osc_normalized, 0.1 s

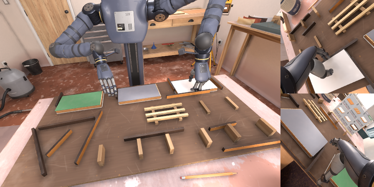R 468 -47 64, 3 -4 -100, 85 52 1, 96, tips 14 -27 114, 21 121 114, 4 122 116, -12 122 111, -28 117 92. L 435 402 69, -41 -11 -90, -88 -22 43, 39, tips 15 -20 125, 24 -73 126, 6 -74 125, -10 -40 66, -21 -39 59. Base. Camera 1029 207 482, -77 -12 -63, -11 99 -6

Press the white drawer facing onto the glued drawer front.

[0.000, 0.000, 0.000, 0.000, 0.000, 0.000, -1.00, 0.000, 0.000, 0.000, 0.000, 0.000, 0.000, 0.000, 0.000, 0.000, 0.000, 0.000, 0.000, 0.000, 0.000, 0.000, -0.039, 0.017, -0.007, 0.011, -0.048, 0.001, 0.19, 0.000, 0.000, 0.000, 0.000, 0.000, 0.000, 0.000, 0.000, 0.000, 0.000, 0.000, 0.000, 0.000, 0.000, 0.000, 0.000, 0.000, 0.000]
